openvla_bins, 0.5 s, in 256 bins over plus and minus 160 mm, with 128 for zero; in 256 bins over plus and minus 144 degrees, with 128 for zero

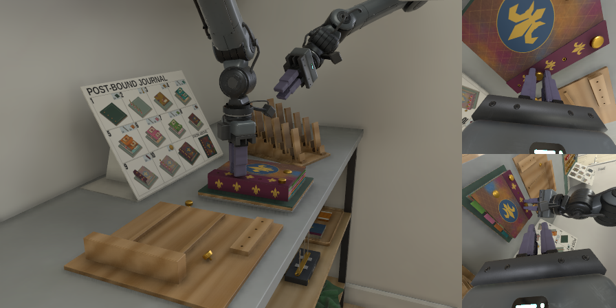R 130 -159 1057, -59 70 -41, -36 -68 -64, 13. L 17 36 990, 0 96 29, 37 27 -89, 17. Base. Camera 1220, -1 -96 -29

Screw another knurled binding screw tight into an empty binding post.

128 128 128 128 128 128 36 128 127 128 128 139 131 86 128 128 128
